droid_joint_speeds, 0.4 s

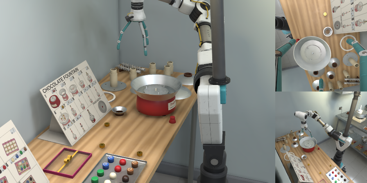R joints -7 122 37 90 -58 108 -109, 433 -383 361, 0 0 -100, 61 -79 0, 175, tips 0 -94 200, 82 47 200, -82 47 200. Torso joints 272. Base. Camera 14 1674 1078, 18 -89 -42, -98 -20 0

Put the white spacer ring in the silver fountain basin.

[-0.01, 0.01, 0.00, 0.00, 0.01, 0.00, 0.01, 0.00, 0.000, 0.000, 0.000, 0.000, 0.000, 0.000, 0.000, 0.000, 0.000, 0.000, 0.058, -0.027, 0.026]
